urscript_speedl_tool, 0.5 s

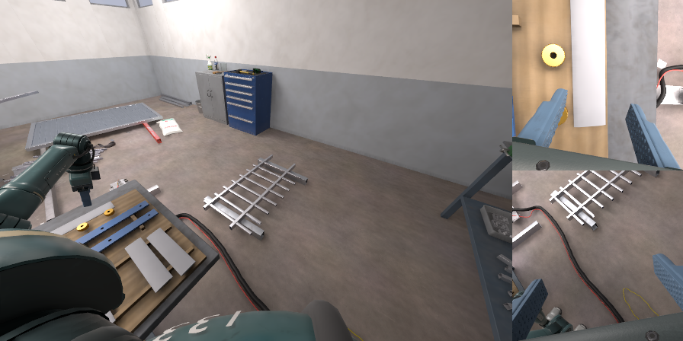R 473 251 90, -28 70 65, 93 4 36, 110. L -602 442 425, -30 95 -11, -62 -11 78, 62. Base. Camera 540, 0 61 79, 100 0 0

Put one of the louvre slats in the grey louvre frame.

speedl(in_tool([-0.001, -0.001, -0.001, 0.00, 0.00, 0.00]), a=5) # right
rq_move(0) # right
speedl(in_tool([0.006, 0.004, 0.009, 0.35, 0.05, -0.36]), a=5) # left
rq_move(111) # left
set_base([0.000, 0.000, 0.000])
